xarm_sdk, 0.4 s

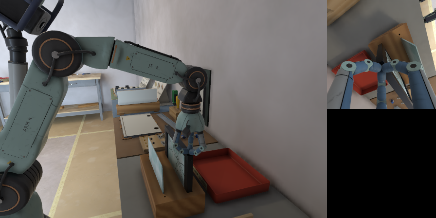R 477 -13 1036, -1 0 -100, -49 87 1, 3, tips 0 -9 132, 8 5 132, -9 5 133. Base. Camera 239 -539 1374, 26 92 -30, 96 -28 -2
arm.set_servo_cartesian([476.9, -12.6, 1035.7, 179.6, -0.3, -150.8])
arm.set_gripper_position(19)
arm.move_thumb(0.0, -9.3, 132.2)
arm.move_index(7.8, 5.2, 132.2)
arm.move_middle(-8.5, 5.2, 132.6)
base.move(0.0, 0.0, 0.0)

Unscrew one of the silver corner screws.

arm.set_servo_cartesian([477.1, -12.7, 1034.7, 179.6, 0.2, -105.8])
arm.set_gripper_position(34)
arm.move_thumb(0.0, -11.4, 132.2)
arm.move_index(9.7, 6.3, 132.2)
arm.move_middle(-10.6, 6.6, 132.6)
